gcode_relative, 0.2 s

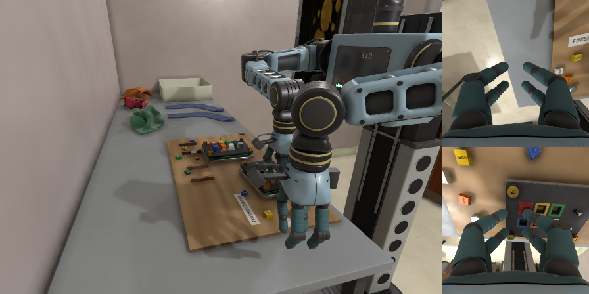R 372 92 60, -5 -3 -100, 15 -99 2, 22, tips 19 -19 131, 19 19 129, -19 19 131, -19 -19 131. L 472 328 92, 0 0 -100, -22 -98 0, 22, tips 19 19 131, 19 -19 131, -19 -19 131, -19 19 131. Base. Camera 693 629 403, -25 -89 -39, -96 27 0

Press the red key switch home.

T1 G91 G1 X0.0 Y0.0 Z0.0 A0.0 B0.0 C0.0 S21.2
